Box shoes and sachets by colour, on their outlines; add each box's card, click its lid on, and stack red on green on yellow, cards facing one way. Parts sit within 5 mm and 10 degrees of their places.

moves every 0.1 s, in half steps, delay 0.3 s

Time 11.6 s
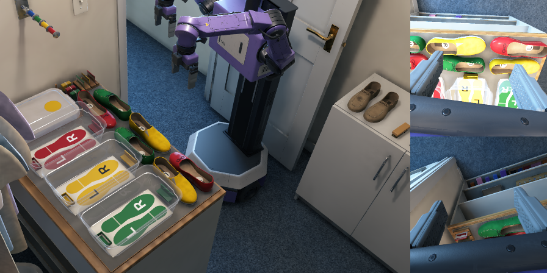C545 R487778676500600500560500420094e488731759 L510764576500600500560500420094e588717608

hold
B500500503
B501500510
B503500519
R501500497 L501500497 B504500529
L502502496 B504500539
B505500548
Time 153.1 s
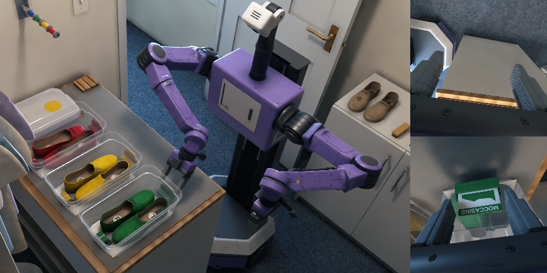C545 R506831503462584461572501430070e481747584 L582807452500600500429500429094e661764479

R420488596512466493500e431536655
R412496598512464493500e443550664
R410502598512464493500e461556665
R410502598513464494500e479560661
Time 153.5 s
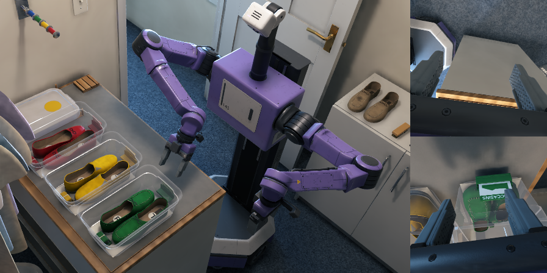C545 R503823516469586460580500440065e473745601 L582807452500600500429500429094e661764479

R410504598513466494500e496564650
R408504599514466496500e510562639
R408502599514464496500e521562626
R408502599514464496500
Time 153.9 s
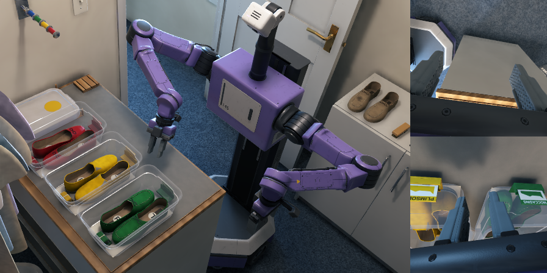C545 R487822533482590461591500459030e465754630 L582807452500600500429500429094e661764479

R408502599515464498500
R408502599515464498500
R407502601513464499500
R407502601513464499500
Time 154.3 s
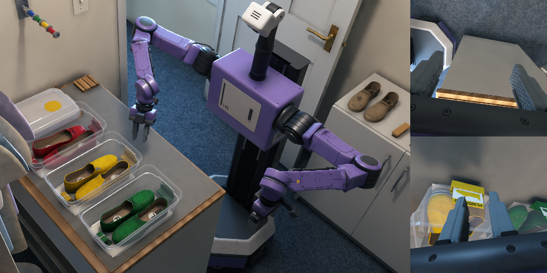C545 R471822550493593465598500479030e468765653 L582807452500600500429500429094e661764479

R407502601514464501500
R405502601515464502500
R405502601515464502500
R405502601515464502500
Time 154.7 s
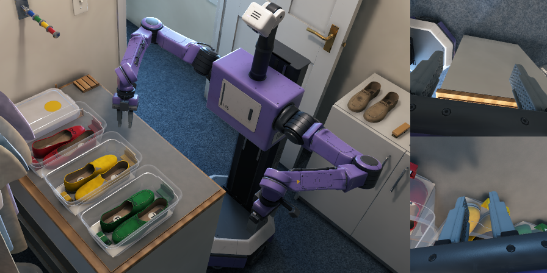C545 R455822568501596471600500501030e474773666 L582807452500600500429500429094e661764479

R405502601514464503500
R403502602515464505500
R401504598513466506500
R395506593513466506500
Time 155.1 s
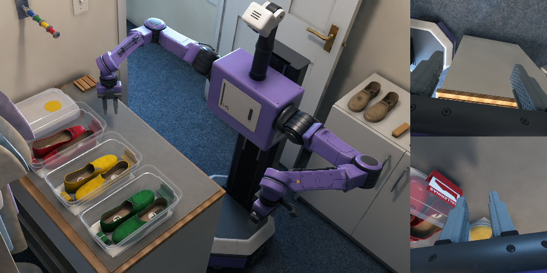C545 R438822586505598480597500524030e476776669 L582807452500600500429500429094e661764479

R390512584513464506500
R383516574514464508500
R378522561512464509500
R378526549512466509500e457480423
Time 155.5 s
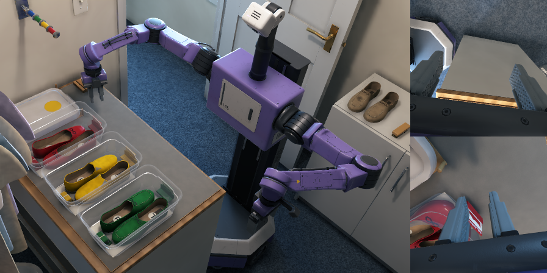C545 R421823603506599488590500544030e476775669 L582807452500600500429500429094e661764479

R392524538511470510500e463486424
R415522526508476509500e467494431
R447512516504484507500e479498454
R475506508
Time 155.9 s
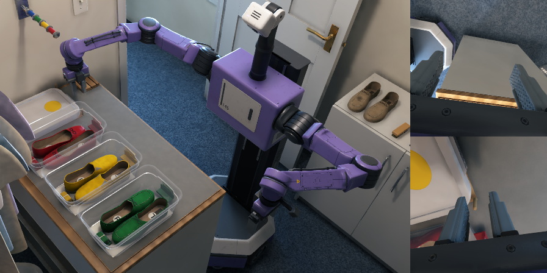C545 R400826614504600496578499562030e470770659 L582807452500600500429500429094e661764479

hold
hold
hold
R495516503
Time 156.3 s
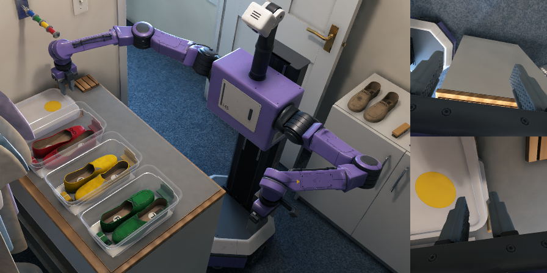C545 R388829618501600500570499571030e466770649 L582807452500600500429500429094e661764479

R493534507
R493546507
R494550506
R497546502
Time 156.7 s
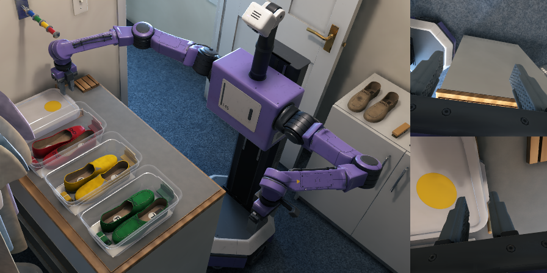C545 R388829618500600500570500571030e466770649 L582807452500600500429500429094e661764479

R498538501501500502500
R498524501
R500510500501500502470
R501504502
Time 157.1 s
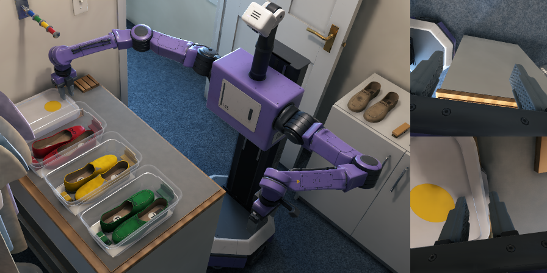C545 R387838619500600500570500571030e465772648 L582807452500600500429500429094e661764479

hold
R500502500
hold
hold
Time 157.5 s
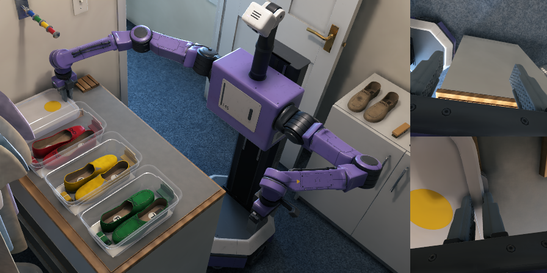C545 R387841619500600501570500571016e465773648 L582807452500600500429500429094e661764479

R500492500
R501480502497500499500
R501456502
R504432502497500502500
R510410508
R517396516
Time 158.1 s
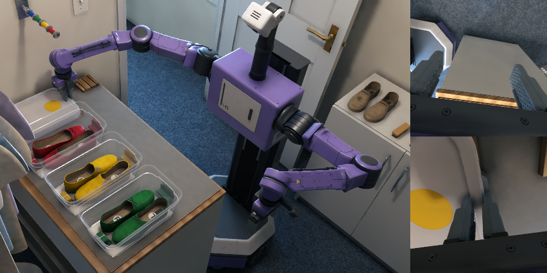C545 R387840619500600501570500571016e465773648 L582807452500600500429500429094e661764479

R523388521
R528390518
R547414485
R566444448e513504529
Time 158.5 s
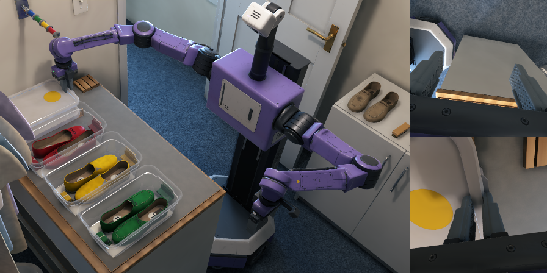C545 R388826620499600499570501571016e467769652 L582807452500600500429500429094e661764479

R583474417
R588490402
R591498395
R592502394
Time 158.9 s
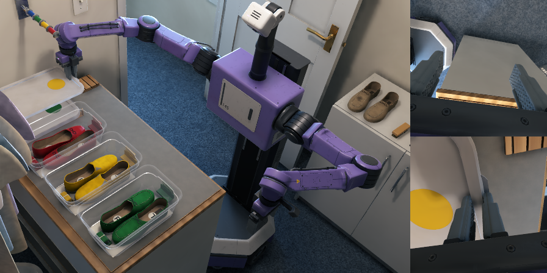C545 R396810619499600499571501571016e470767658 L582807452500600500429500429094e661764479

R594502393
R594502393
R593502391
R591502392
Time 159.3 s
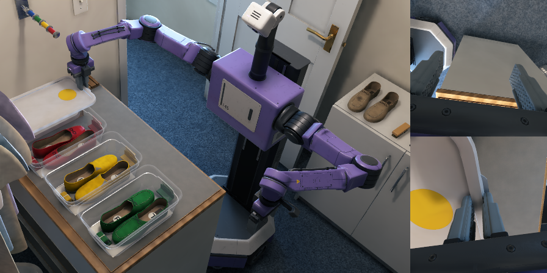C545 R411808601499600500571501571016e471767660 L582807452500600500429500429094e661764479

R592502394e486478457
R592502394
R589504396
R585506398
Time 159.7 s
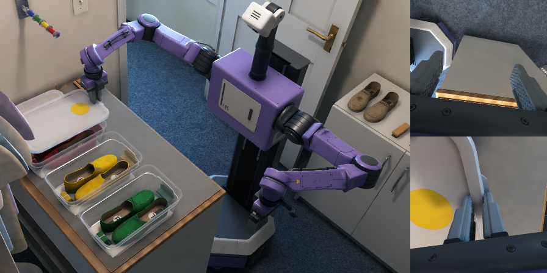C545 R427809582499600500570501571016e469763655 L582807452500600500429500429094e661764479

R581510403
R579512407
R577514411e494480429
R572516414
